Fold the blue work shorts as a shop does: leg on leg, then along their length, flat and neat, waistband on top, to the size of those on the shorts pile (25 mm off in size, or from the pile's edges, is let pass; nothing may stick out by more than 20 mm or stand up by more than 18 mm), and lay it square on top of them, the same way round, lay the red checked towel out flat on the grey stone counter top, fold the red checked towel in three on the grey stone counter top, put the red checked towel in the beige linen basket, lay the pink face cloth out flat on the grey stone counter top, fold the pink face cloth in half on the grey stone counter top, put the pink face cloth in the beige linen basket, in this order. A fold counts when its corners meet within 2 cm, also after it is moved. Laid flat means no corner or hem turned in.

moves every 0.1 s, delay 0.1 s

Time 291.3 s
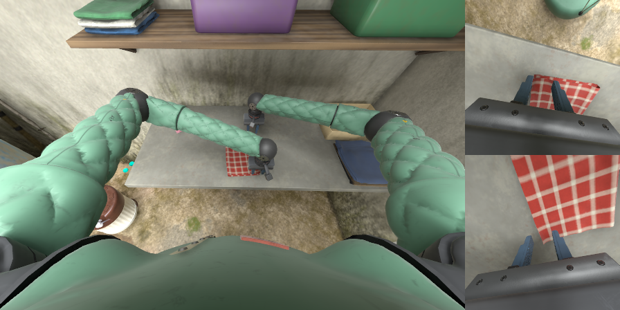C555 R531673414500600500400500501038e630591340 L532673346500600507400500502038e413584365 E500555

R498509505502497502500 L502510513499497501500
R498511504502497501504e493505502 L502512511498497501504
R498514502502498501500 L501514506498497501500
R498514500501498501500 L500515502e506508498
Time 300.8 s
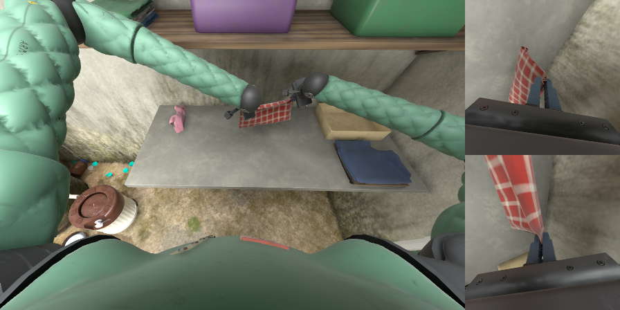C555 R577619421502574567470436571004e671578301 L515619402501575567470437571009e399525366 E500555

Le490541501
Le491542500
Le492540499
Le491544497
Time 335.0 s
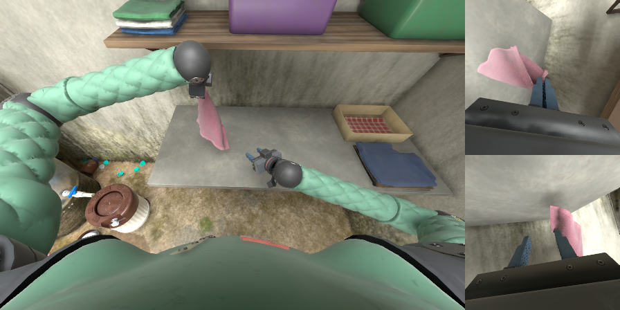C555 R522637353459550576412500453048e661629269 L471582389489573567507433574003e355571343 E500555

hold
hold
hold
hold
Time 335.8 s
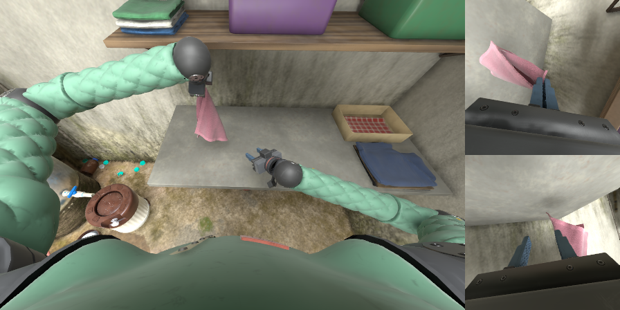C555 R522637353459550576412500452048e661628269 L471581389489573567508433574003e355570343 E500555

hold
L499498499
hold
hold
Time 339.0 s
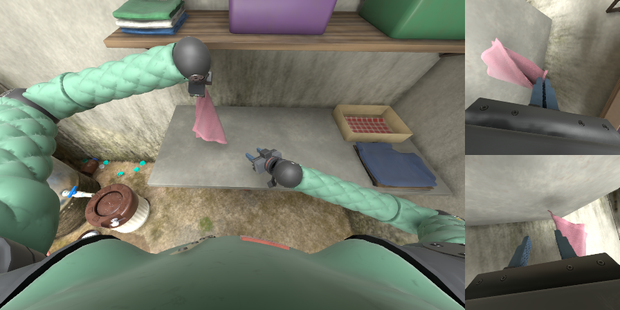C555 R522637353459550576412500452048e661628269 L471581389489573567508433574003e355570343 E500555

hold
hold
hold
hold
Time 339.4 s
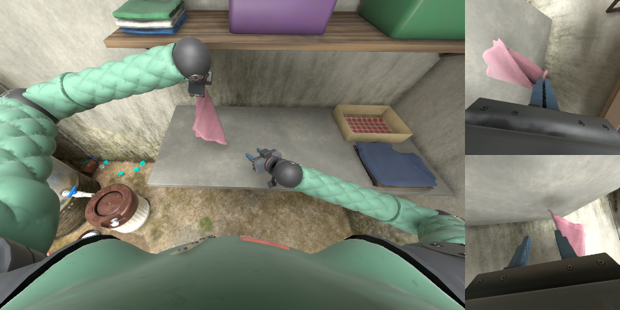C555 R522637353459550576412500452048e661628269 L471581389489573567508433574003e355570343 E500555

hold
hold
hold
hold
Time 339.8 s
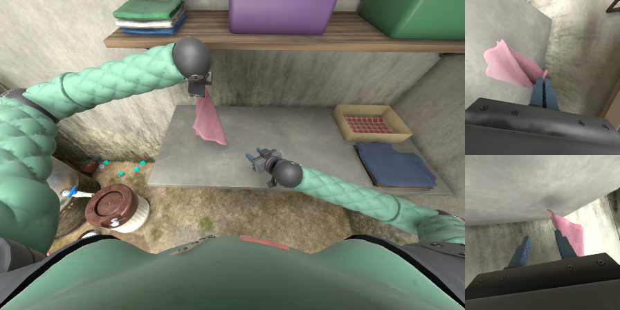C555 R522637353459550576412500452048e661628269 L471581389489573567508433574003e355570343 E500555

hold
hold
R492500497503501501500
R482501495505503502497
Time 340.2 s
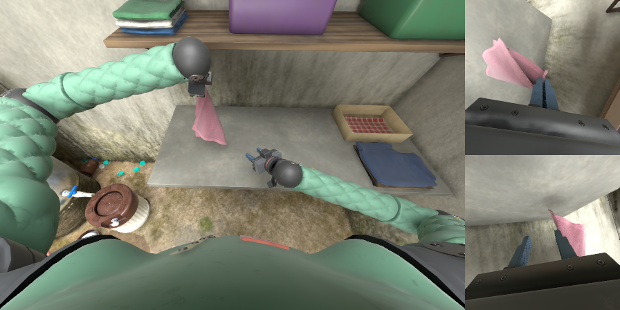C555 R522637353459550576412500452048e661628269 L471581389489573567508433574003e355570343 E500555

R471504495508504503500e466538497
R463505496511505504497e457545494
R459505498512505505500e451548490
R460505498512505505497e450544487
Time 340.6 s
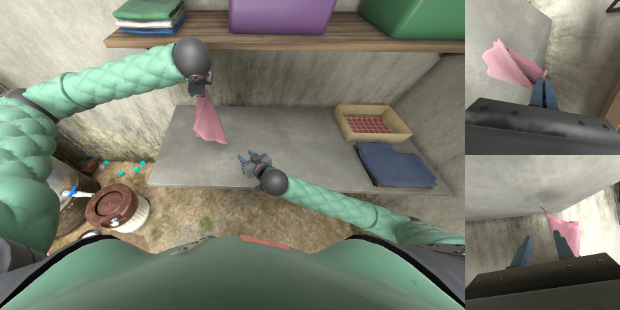C555 R511639352461539584409501458043e648644266 L471581389489573567508433574003e355570343 E500555

R460505498513506505500e448541486
R460504499512506505500e449536487
R460504501511505504500e449531490
R462503503511504504496e452526494
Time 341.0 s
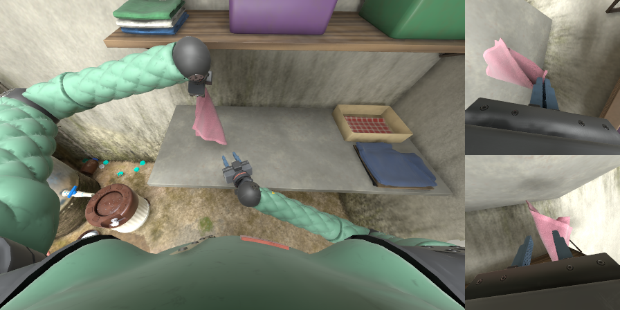C555 R496641352466523591407502465040e626662260 L471581389489573567507433574003e355569343 E500555

R461502505510504504500e452523497
R462502508510504504497e451520501
R464501511510504504500e454515504
R465501512509504504500e456512507
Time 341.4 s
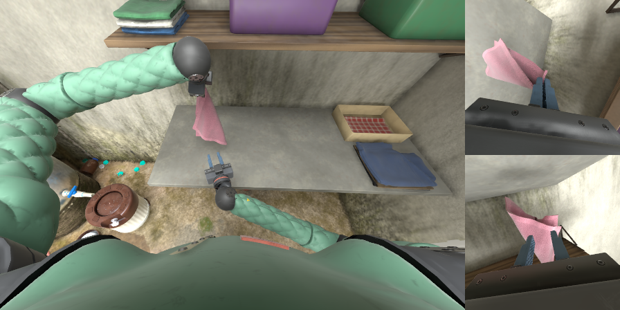C555 R477643355472504596404501472033e605672258 L471581389489573567507433574003e356570343 E500555

R472500510508503503500
R481499507505502502500
R490499503503501501500
hold
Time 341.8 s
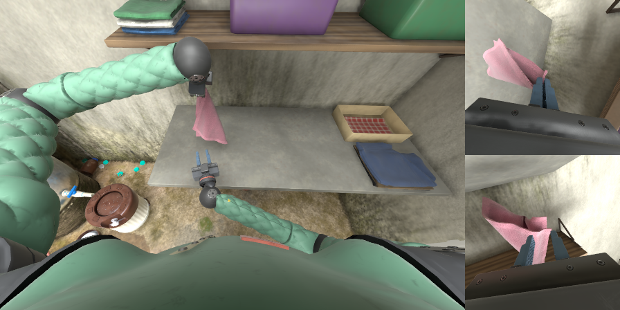C555 R464644360477492597403500477033e590677259 L471581389490573567507433574003e356570343 E500555

hold
hold
hold
hold
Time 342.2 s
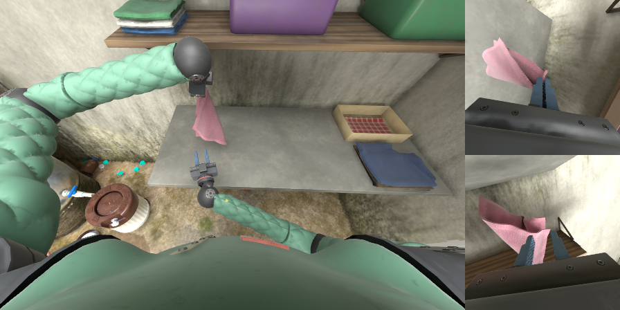C555 R463644361477491597403500477033e589677259 L471581389489573567507433574003e356570343 E500555

R500499500
R500499500
R500499499
hold
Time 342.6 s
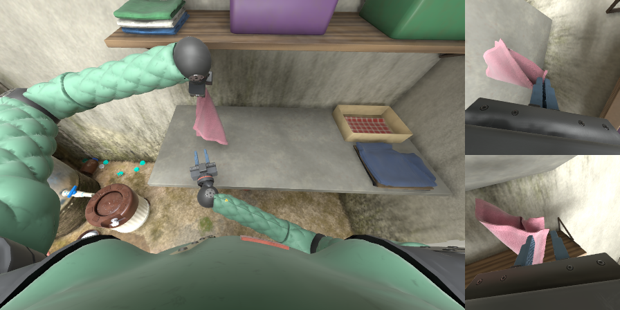C555 R463644361477491597403500477033e589677260 L471581389490573567507433574003e356570343 E500555

hold
hold
hold
hold
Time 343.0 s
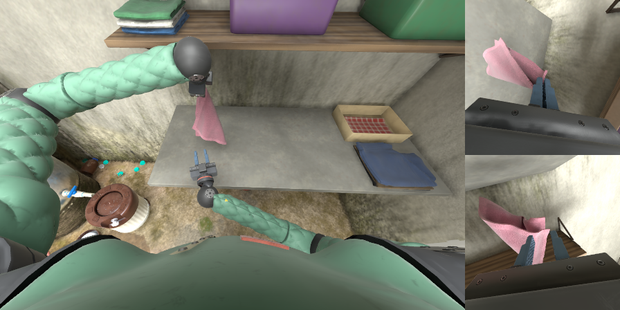C555 R463644361477491597403500477033e589677260 L471581389490573567507433574003e356570343 E500555

hold
R501498499
hold
hold
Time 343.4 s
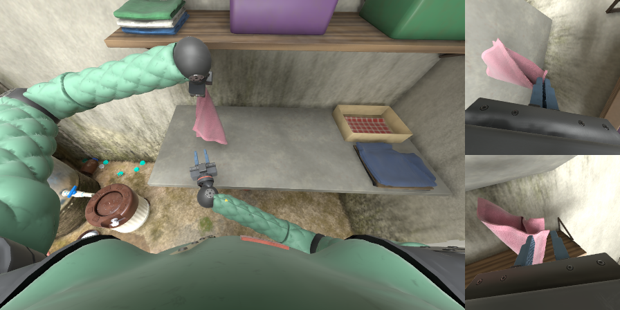C555 R463644361477491597403500477033e589677260 L471581389490573567507433574003e356570343 E500555

hold
hold
hold
hold
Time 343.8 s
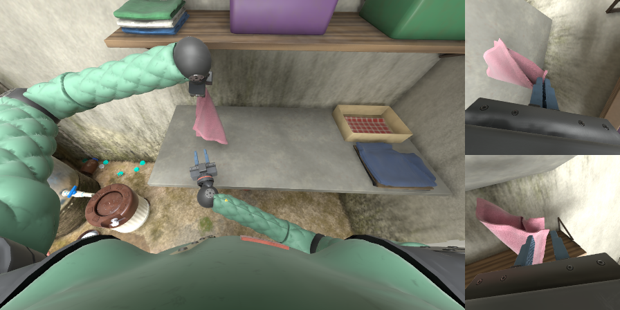C555 R463644361477491597403500477033e589677260 L471581389490573567507433574003e356570343 E500555

hold
hold
hold
hold
L501499499500498499500e500497500
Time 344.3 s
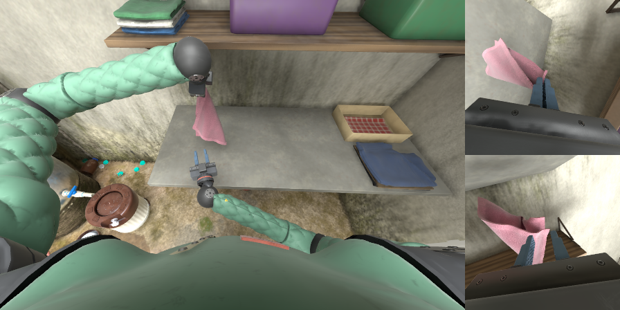C555 R463644361477491597403500477033e589677260 L471581389490573567507433574003e356570343 E500555

L501499499500495497500e500493501
L500499498500492495500e499489501
L500499498499490494500e499485502
L500499499499489493500e500483502
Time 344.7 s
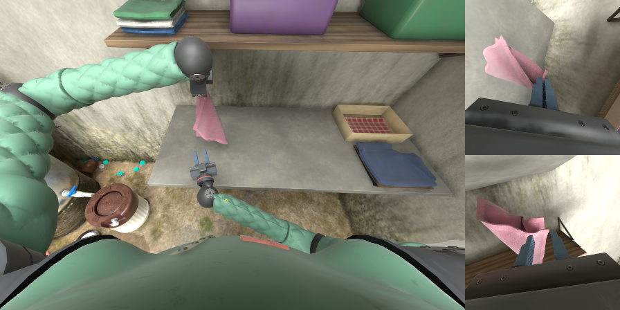C555 R463644361477491597403500477033e589677260 L471581389488574566499433574003e356566344 E500555

L500499499499489493500e497482501
L500499499499489492500e497483500
L500499499500489492500e499485500
L500499499500489493500e501486501
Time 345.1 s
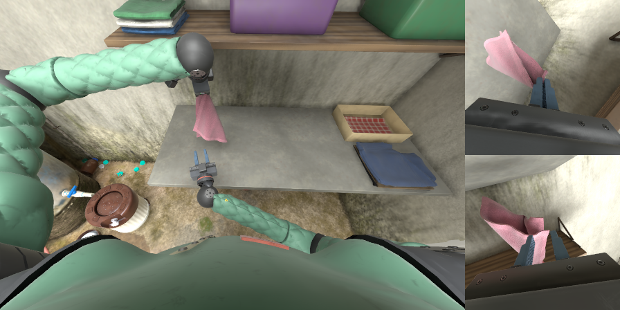C555 R463644361477491597403500477033e588677260 L470582389485577563477436573003e356558345 E500555

L500499498499489493500e501491501
L500499499499488493500e500492501
L500499499500489493500e499490500
L500498499500489493500e500493500
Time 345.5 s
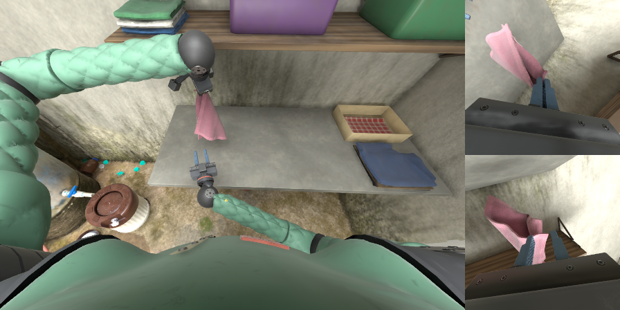C555 R463644361477491597403500477033e589677259 L470582390483579559458440568003e356553345 E500555

L500499498499489493500e500493500
L500498499499489493500e500488500
L500500499500489493500
L500499499500489493500
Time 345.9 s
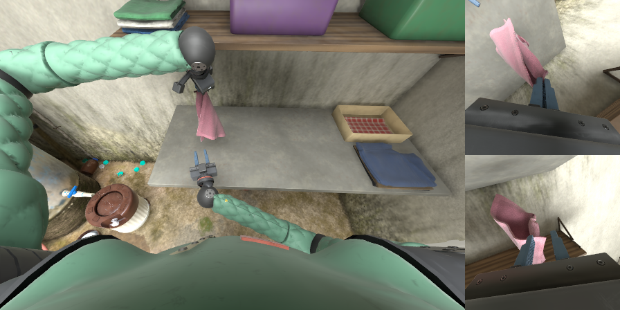C555 R463644361477491597403500477033e589676259 L469582390482581555441446560003e356548345 E500555

L500499499499488493500e499503500
Re499500504 L500500499499489493500e499495500
L501499499500489493500e498490500
L500500498500489493500
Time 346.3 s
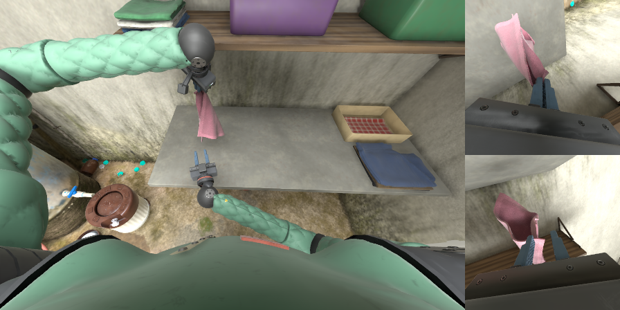C555 R463644361477491597403500477033e589676260 L469583390482584551426454549003e356547345 E500555

L500497499500489493500e498502499
L500500499499489493500
L500499499500488493500
L500499499500488493500
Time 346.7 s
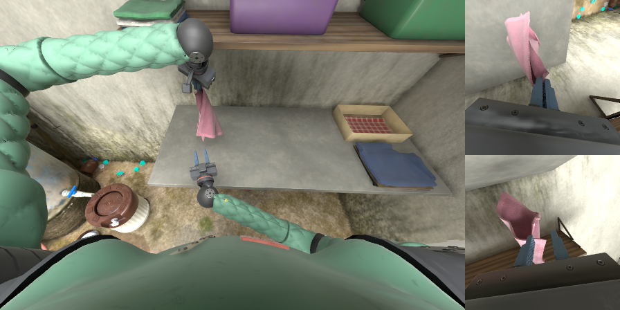C555 R463644361477491597403500477033e589677260 L468583390482586547414463536003e355547345 E500555

L500500499500489493500
L500499499500489493500
L500499498500489493500
L500499498499489493500e498504498
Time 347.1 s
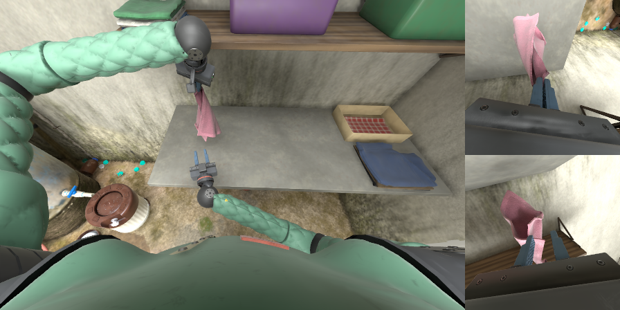C555 R463644361477491597403500477033e589677260 L467583390484588544406472520003e355550344 E500555

L500499499499489493500
L501499500500489493500
L500500499500488492500
L500499499500488492500
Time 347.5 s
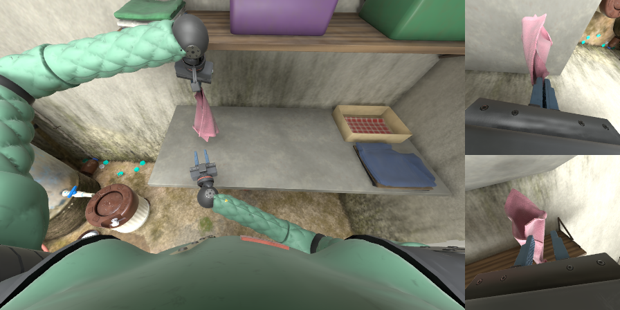C555 R463645361477491597403500477033e589677260 L467584390486590541402483504003e354552344 E500555

L500499499500489493500
L500500499500492495500
L501499499500494496500
hold
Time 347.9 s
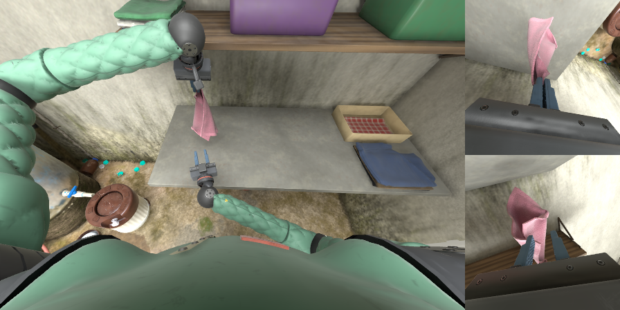C555 R463645361477491597403500477033e589677260 L467585390489592538401492491003e353555342 E500555

hold
L501498498
hold
hold
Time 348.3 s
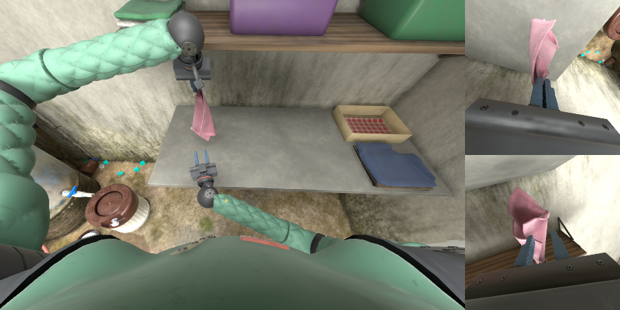C555 R463645361477491597403500477033e589677260 L466585390490592538401494488003e352555342 E500555

hold
L502498499
L503498499
hold
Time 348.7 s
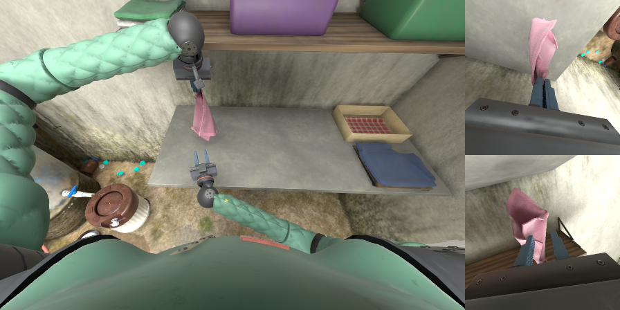C555 R463645361477491597403500477033e589677260 L467585390490592538401494488003e352555342 E500555

hold
hold
hold
hold
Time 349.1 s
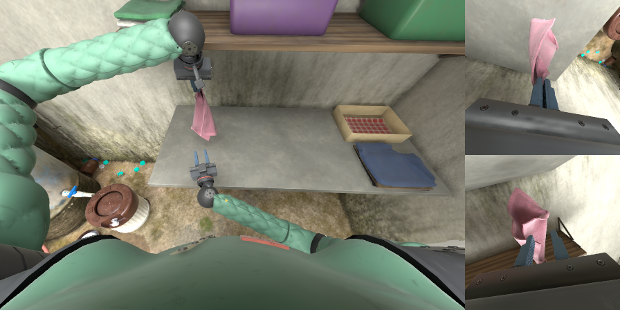C555 R463645361477491597403500477033e589677260 L467585390490592538401494488003e353555342 E500555

hold
hold
hold
hold
